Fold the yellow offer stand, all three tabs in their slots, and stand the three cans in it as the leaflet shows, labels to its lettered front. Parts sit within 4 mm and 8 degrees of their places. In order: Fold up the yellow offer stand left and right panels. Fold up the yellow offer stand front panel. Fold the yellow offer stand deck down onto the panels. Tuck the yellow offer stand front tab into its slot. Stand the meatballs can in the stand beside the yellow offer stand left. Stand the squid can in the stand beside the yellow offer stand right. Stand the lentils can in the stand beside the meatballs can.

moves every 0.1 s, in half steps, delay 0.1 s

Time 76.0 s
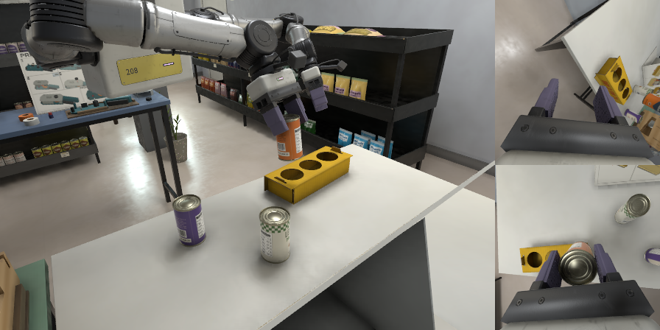C528 R525561406541584466435501424053e433503391 L555577483525580446477451416060e543528589

R588498595498444496500e559520545
R585498595496444495500e556520549
R581502590496446495500e552520551
R558530564499460497500
R534554536501478498500
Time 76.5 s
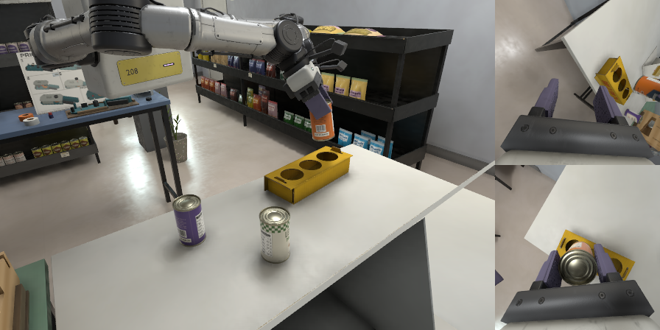C528 R547563429555582487478500402053e447510403 L555577484525580446477451416060e543528589

R514562512
R503550502499498497500
R499528497
R499510497500500500500
R499498497
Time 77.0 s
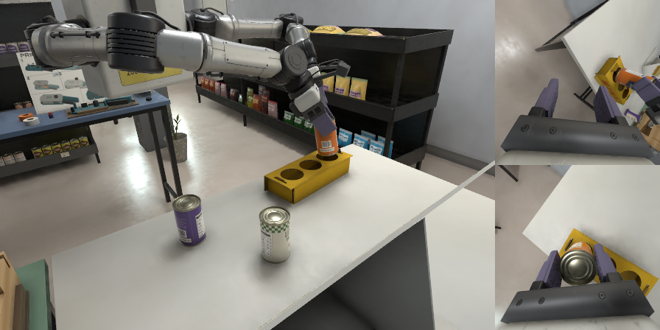C528 R548574431557582490482500402053e449517405 L555577483525580446477451416060e543528589

hold
hold
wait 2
R501506498
R501512496
R499512497
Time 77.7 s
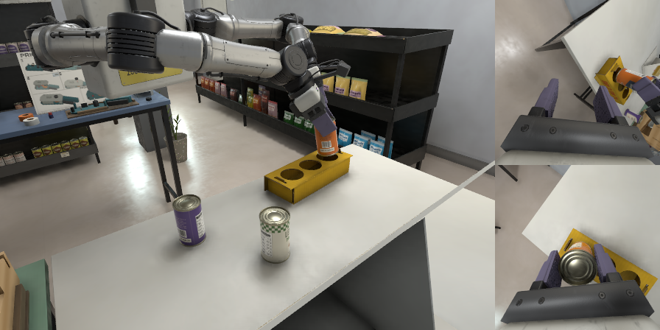C528 R548574431556582490482500402053e449518405 L555577483525580446477451416060e543528589

R499510497
R497508501
R494504501499500502500
R498508499502502508500
R506512499503500514500
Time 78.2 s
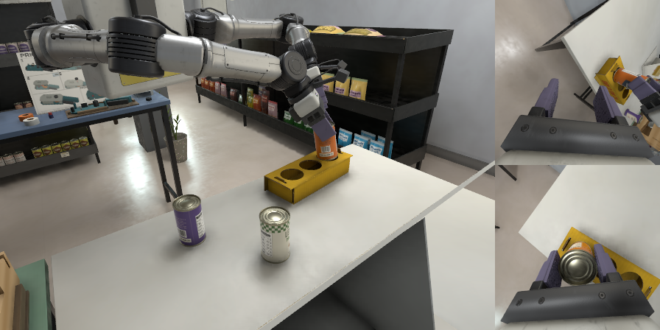C528 R548577431556582489482500402053e449519404 L555577483525580446477451416060e543528589

R507508500
R503500502501500503500
hold
hold
R506510499502500508500
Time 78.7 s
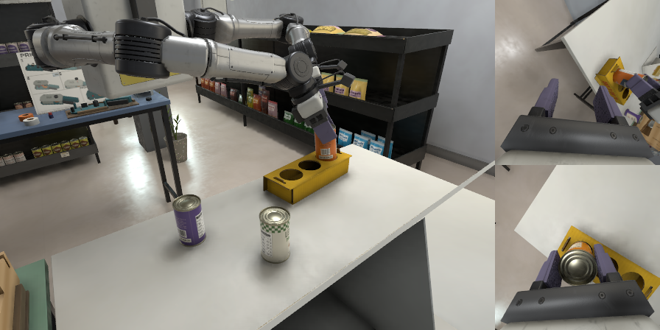C528 R548578431551586490482500402053e451520407 L555577483525580446477451416060e543528589

R509522497503500514500
R510530500503500514500
R507532500502500511500
R503528499
R501520498
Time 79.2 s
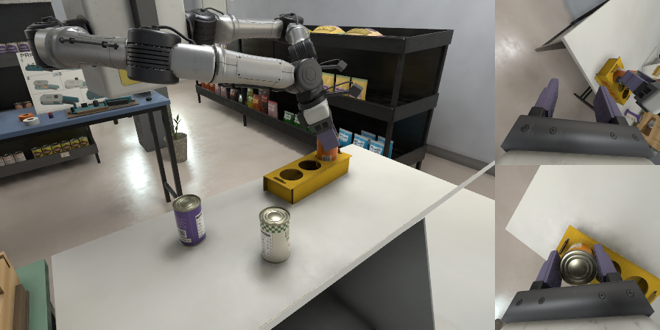C528 R551585430541591492482500402053e455525413 L555577483525580446477451416060e543528589

R501514498
R500510500500500500510
hold
R500502500
hold
